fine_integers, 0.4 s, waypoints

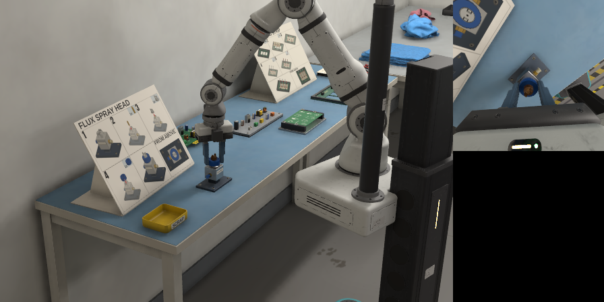R 417 290 85, 0 0 -100, -38 -93 0, 38. Camera -1068 1532 918, 70 -61 -38, -66 -75 0
41681,29026,8457,-30805,6032,-23,3810

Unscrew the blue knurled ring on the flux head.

41699,29038,8612,-30627,-6834,-35,0
